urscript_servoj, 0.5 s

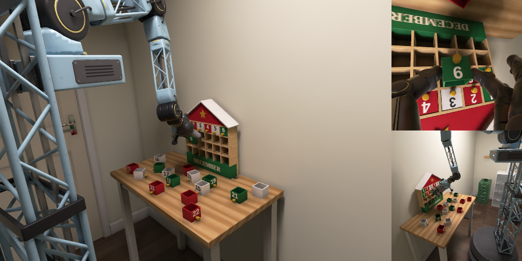R joints -13 72 -12 122 -8 -64 -67, 692 44 207, 75 14 -65, -5 99 15, 46, tips 0 -36 176, 30 95 176, 0 33 178, -30 96 176. Torso joints 859. Camera -295 -697 562, 78 57 -25, 57 -82 -7
servoj([-0.2341, 1.2486, -0.2024, 2.1372, -0.1480, -1.1143, -1.1637])
rq_move(178)
set_thumb([0.000, -0.036, 0.176])
set_index([0.030, 0.095, 0.176])
set_middle([0.000, 0.033, 0.178])
set_ring([-0.030, 0.096, 0.176])
set_torso([0.859])

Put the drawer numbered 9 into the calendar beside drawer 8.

servoj([-0.2321, 1.2473, -0.2117, 2.1210, -0.1683, -1.1003, -1.1536])
rq_move(203)
set_thumb([0.000, -0.023, 0.173])
set_middle([0.000, 0.014, 0.173])
set_ring([-0.030, 0.095, 0.176])
